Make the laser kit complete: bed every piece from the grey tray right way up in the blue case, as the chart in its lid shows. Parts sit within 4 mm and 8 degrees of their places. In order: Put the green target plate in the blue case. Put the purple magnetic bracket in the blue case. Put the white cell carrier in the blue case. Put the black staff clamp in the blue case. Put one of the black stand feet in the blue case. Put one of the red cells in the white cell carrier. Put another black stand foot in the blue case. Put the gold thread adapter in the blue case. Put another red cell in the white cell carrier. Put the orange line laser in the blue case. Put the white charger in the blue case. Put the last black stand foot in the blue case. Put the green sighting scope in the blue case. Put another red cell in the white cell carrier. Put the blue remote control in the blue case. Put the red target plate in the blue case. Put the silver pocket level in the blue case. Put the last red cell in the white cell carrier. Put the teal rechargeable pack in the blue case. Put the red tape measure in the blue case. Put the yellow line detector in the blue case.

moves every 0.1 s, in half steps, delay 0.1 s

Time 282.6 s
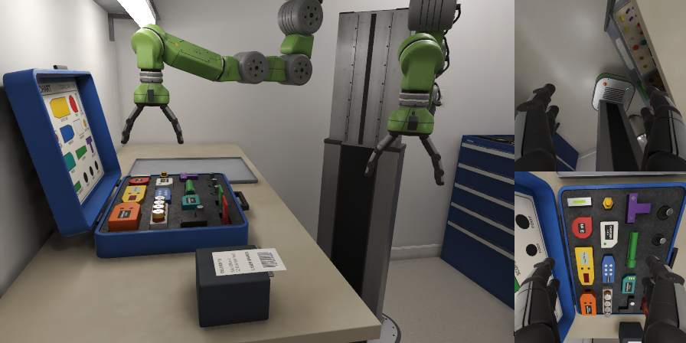C515 R431539494499600499598501522126t518426647i518574646m482574647r482426647e496490536 L586547443500600500407500537126t518574647i518426647m482426647r482574647e619511508

hold
hold
hold
hold
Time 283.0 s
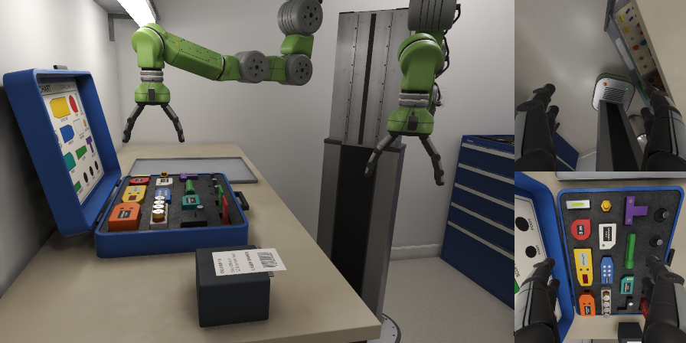C515 R431539495500600500598500522126t518426647i518574646m482574647r482426647e496489536 L586547443500600500407500537126t518574647i518426647m482426647r482574647e619511508

hold
hold
hold
hold
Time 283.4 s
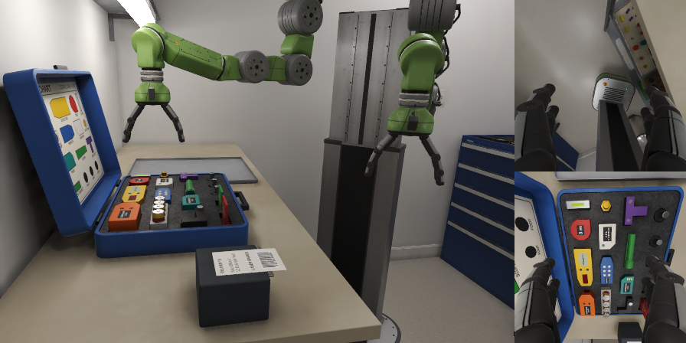C515 R431539495500600500598500522126t518426647i518574646m482574647r482426647e495489536 L586547443500600500407500537126t518574647i518426647m482426647r482574647e619511508

hold
hold
hold
hold
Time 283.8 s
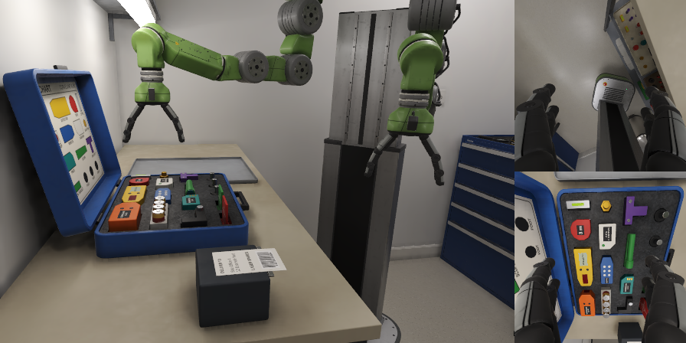C515 R431539495500600500598500522126t518426647i518574646m482574647r482426647e495489536 L586547443500600500407500537126t518574647i518426647m482426647r482574647e619511508

done
